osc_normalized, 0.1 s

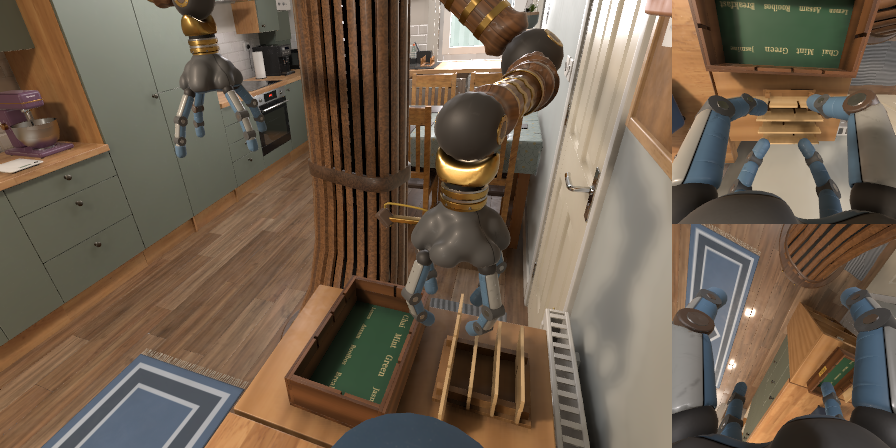R 406 45 349, 0 0 -100, 0 100 0, 195, tips 0 -110 179, 109 0 179, 0 109 179, -109 0 179. L 421 645 167, 0 0 -100, -42 -91 0, 83, tips 0 57 179, 46 0 179, 0 -46 179, -46 0 179. Base. Camera 865 843 580, -62 -62 -48, -67 74 -8

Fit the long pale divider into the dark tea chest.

[0.000, 0.000, 0.000, 0.000, 0.000, 0.000, -1.00, 0.000, 0.000, 0.000, 0.000, 0.000, 0.000, 0.000, 0.000, 0.000, 0.000, 0.000, 0.000, -0.003, 0.006, -0.032, 0.003, -0.001, -0.011, 0.38, 0.000, -0.024, 0.000, -0.025, 0.000, 0.000, 0.000, 0.025, 0.000, 0.025, 0.000, 0.000, 0.000, 0.000, 0.000]
